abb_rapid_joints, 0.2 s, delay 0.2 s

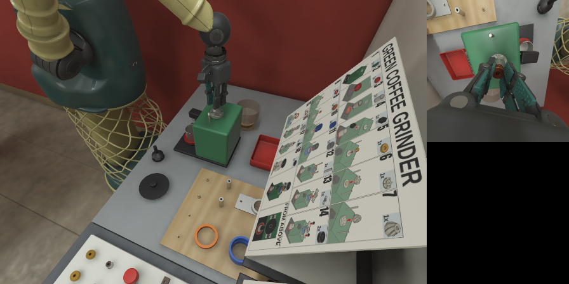R joints 155 10 17 115 -23 -45 146, 649 -143 1015, 1 0 -100, -89 46 -1, 19. Torso joints 559. Camera 878 -715 1491, -26 61 -75, 93 37 -2
MoveAbsJ [155.2,10.3,17.1,115.2,-23.2,-45.0,145.7], vmax, fine, tool0;
g_MoveTo 19.5;
Set_torso [559.0];

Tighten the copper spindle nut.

MoveAbsJ [155.3,10.3,17.1,115.3,-23.1,-45.1,145.7], vmax, fine, tool0;
g_MoveTo 31.7;
